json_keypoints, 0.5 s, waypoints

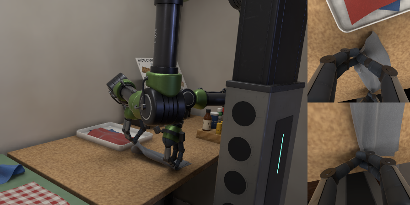R 167 31 830, 3 -19 -98, 15 -97 19, 0, tips 0 -3 141, 12 3 143, -12 6 145. L 371 44 867, 0 -2 -100, -24 -97 2, 0, tips 0 4 142, 12 -7 145, -12 -7 145. Base. Camera -419 752 1226, 69 -70 -19, -71 -71 6
{"right": {"points": [163.0, 53.0, 947.5, 165.2, 40.2, 827.7, 168.2, 20.8, 831.5], "thumb": [0.0, -2.8, 141.3], "index": [11.5, 2.8, 143.3], "middle": [-11.5, 6.3, 144.8]}, "left": {"points": [371.9, 46.4, 986.9, 369.0, 33.9, 867.2, 373.8, 53.3, 866.7], "thumb": [0.0, 4.4, 142.3], "index": [11.5, -7.2, 145.1], "middle": [-11.5, -7.4, 145.0]}, "base": [0.0, 0.0, 0.000]}

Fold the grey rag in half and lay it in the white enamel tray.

{"right": {"points": [163.0, 53.0, 947.5, 165.2, 40.4, 827.7, 168.2, 20.5, 831.6], "thumb": [0.0, 8.6, 135.2], "index": [11.5, -4.4, 139.9], "middle": [-11.5, -6.5, 138.9]}, "left": {"points": [366.1, 52.2, 985.8, 364.1, 48.7, 865.4, 374.0, 66.0, 866.4], "thumb": [0.0, -9.4, 135.1], "index": [11.5, 4.3, 139.6], "middle": [-11.5, 4.1, 139.6]}}
